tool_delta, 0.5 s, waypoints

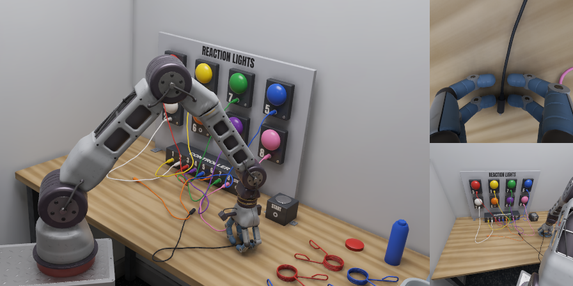R 148 895 1315, -2 100 -2, -48 0 87, 16, tips 19 -16 130, 18 17 130, -18 17 131, -18 -17 130. Base. Camera 893, 3 39 92, 100 -8 0

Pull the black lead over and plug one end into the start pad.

R501500498500506500486t500506500i500491500m500496499r500503500 B500500500
